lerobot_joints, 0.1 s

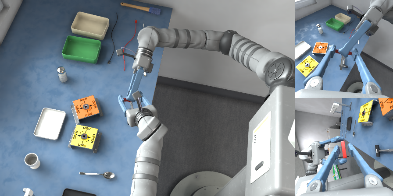R joints 30 48 -26 93 -85 84 -20, 537 -187 196, 10 94 -33, 25 -35 -91, 28. L joints 75 19 -88 107 57 -53 51, 534 -179 208, 42 -71 -57, -88 -47 -6, 58. Camera 425 415 1368, 4 -46 -88, -98 -18 6
{"right_j1.pos": 30.1, "right_j2.pos": 48.2, "right_j3.pos": -25.7, "right_j4.pos": 92.6, "right_j5.pos": -84.9, "right_j6.pos": 83.7, "right_j7.pos": -20.4, "right_grip.pos": 23, "left_j1.pos": 75.4, "left_j2.pos": 18.5, "left_j3.pos": -87.5, "left_j4.pos": 106.7, "left_j5.pos": 56.8, "left_j6.pos": -52.6, "left_j7.pos": 51.2, "left_grip.pos": 47}

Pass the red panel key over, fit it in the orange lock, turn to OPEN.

{"right_j1.pos": 29.9, "right_j2.pos": 48.1, "right_j3.pos": -25.5, "right_j4.pos": 92.6, "right_j5.pos": -84.8, "right_j6.pos": 83.7, "right_j7.pos": -20.7, "right_grip.pos": 0, "left_j1.pos": 75.4, "left_j2.pos": 18.5, "left_j3.pos": -87.5, "left_j4.pos": 106.7, "left_j5.pos": 56.8, "left_j6.pos": -52.6, "left_j7.pos": 51.2, "left_grip.pos": 39}
